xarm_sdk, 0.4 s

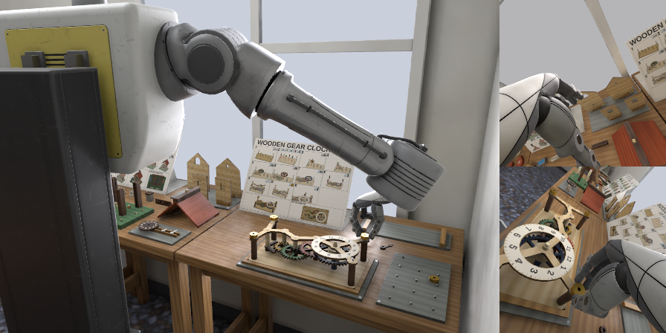R 491 -498 98, -1 0 -100, 39 92 0, 17, tips 16 34 134, 25 68 135, 6 66 135, -11 43 68. L 649 201 370, 0 0 -100, -100 0 0, 104, tips 9 10 133, 25 -112 135, 6 -113 135, -11 -113 131. Base. Camera -565 -525 607, 90 32 -29, 33 -94 -2
right.set_servo_cartesian([490.9, -498.0, 98.0, 179.9, -0.5, 157.2])
right.set_gripper_position(137)
right.move_thumb(15.9, 34.1, 133.6)
right.move_index(25.4, 68.0, 134.8)
right.move_middle(6.4, 65.9, 135.3)
right.move_ring(-10.7, 43.4, 68.4)
left.set_servo_cartesian([649.3, 201.2, 369.7, 179.9, 0.1, -89.9])
left.set_gripper_position(850)
left.move_thumb(8.8, 9.9, 133.1)
left.move_index(24.9, -112.5, 134.8)
left.move_middle(6.5, -112.5, 135.3)
left.move_ring(-11.4, -113.2, 131.3)
base.move(0.0, 0.0, 0.0)

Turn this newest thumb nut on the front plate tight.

right.set_servo_cartesian([489.2, -497.7, 96.3, 180.4, -0.5, 116.1])
right.set_gripper_position(8)
right.move_thumb(17.0, 49.8, 129.0)
right.move_index(24.5, 60.3, 132.4)
right.move_middle(6.2, 57.2, 131.8)
right.move_ring(-10.7, 43.9, 63.6)
left.set_servo_cartesian([648.6, 201.3, 370.1, 179.9, 0.0, -89.9])
base.move(0.0, -0.1, 0.0)
